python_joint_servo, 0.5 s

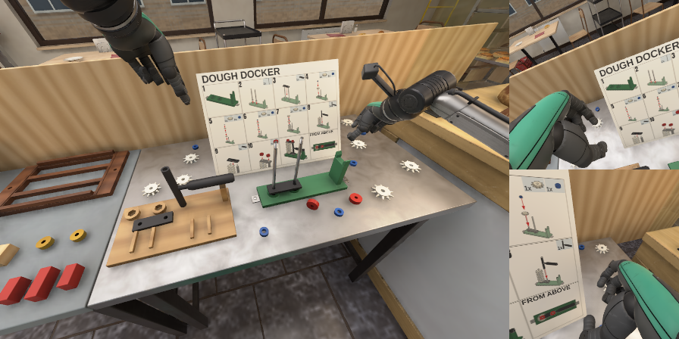R joints 85 44 -60 84 53 -64 69, 720 -196 102, 16 40 -90, 92 -40 -1, 30, tips 16 16 107, 16 78 108, 6 43 74, -10 40 66, -21 39 60. L joints 126 60 -79 115 75 -94 87, 548 203 282, 13 -23 -97, -87 -49 0, 17, tips 15 -25 124, 15 -70 126, 6 -43 74, -10 -40 66, -21 -39 59. Torso joints 135. Base. Head 8 28. Camera 211 13 412, 71 12 -69, 13 -99 -4
right.servo_j([1.480, 0.766, -1.052, 1.472, 0.918, -1.121, 1.210])
right.gripper.move(0.030)
right.move_thumb(0.016, 0.016, 0.107)
right.move_index(0.016, 0.078, 0.108)
right.move_middle(0.006, 0.043, 0.074)
right.move_ring(-0.010, 0.040, 0.066)
right.move_little(-0.021, 0.039, 0.060)
left.servo_j([2.196, 1.039, -1.385, 2.003, 1.305, -1.640, 1.513])
left.gripper.move(0.017)
left.move_thumb(0.015, -0.025, 0.124)
left.move_index(0.015, -0.070, 0.126)
left.move_middle(0.006, -0.043, 0.074)
left.move_ring(-0.010, -0.040, 0.066)
left.move_little(-0.021, -0.039, 0.059)
torso.move(0.135)
base.move(0.000, 0.000, 0.000)
head.move(0.140, 0.484)

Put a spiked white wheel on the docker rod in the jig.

right.servo_j([1.516, 0.622, -1.107, 1.099, 0.756, -1.041, 1.370])
right.move_index(0.016, 0.077, 0.108)
right.move_ring(-0.010, 0.040, 0.065)
left.servo_j([2.199, 1.039, -1.383, 2.002, 1.307, -1.643, 1.512])
left.move_thumb(0.015, -0.024, 0.124)
left.move_index(0.015, -0.069, 0.126)
left.move_ring(-0.010, -0.040, 0.065)
torso.move(0.134)
